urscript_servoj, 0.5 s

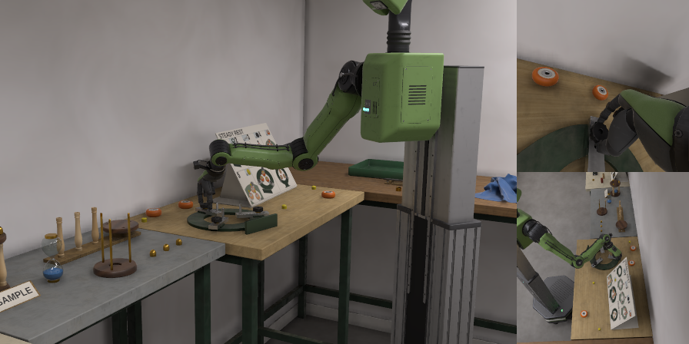R joints 12 37 84 -93 80, 459 -514 38, 0 0 -100, 5 -100 0, 14, tips 7 26 125, 23 65 125, 7 45 69, -10 42 62. Torso joints 812. Base. Camera 1032 1471 537, -35 -92 -18, -93 36 1
servoj([0.2168, 0.6516, 1.4706, -1.6162, 1.4032])
rq_move(217)
set_thumb([0.007, 0.026, 0.125])
set_index([0.023, 0.065, 0.125])
set_middle([0.007, 0.045, 0.069])
set_ring([-0.010, 0.042, 0.062])
set_torso([0.812])
set_base([0.000, 0.000, 0.0000])

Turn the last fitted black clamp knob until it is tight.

servoj([0.2183, 0.6505, 1.4701, -1.6174, 1.4033])
rq_move(206)
set_thumb([0.000, 0.024, 0.125])
set_index([0.031, 0.068, 0.125])
set_middle([0.007, 0.045, 0.068])
set_base([0.000, 0.000, 0.0002])
